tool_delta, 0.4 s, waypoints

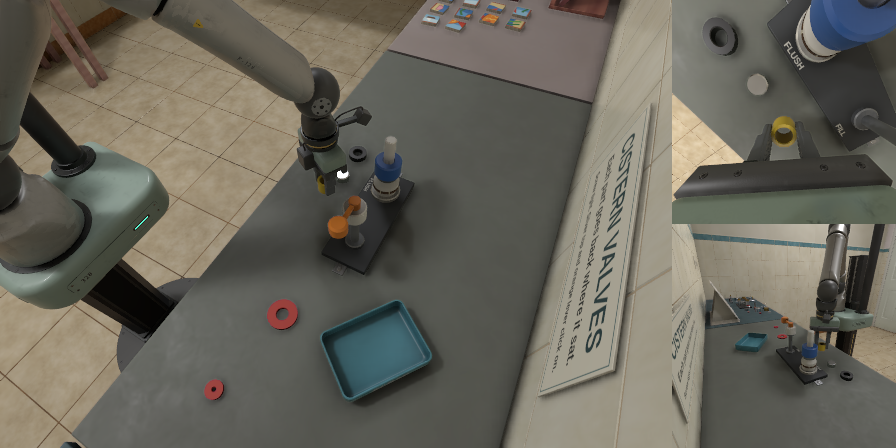R -49 589 495, 0 100 0, 50 0 -87, 32. Camera 646, -4 83 55, 100 4 0

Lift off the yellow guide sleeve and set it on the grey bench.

R500500539499501506490
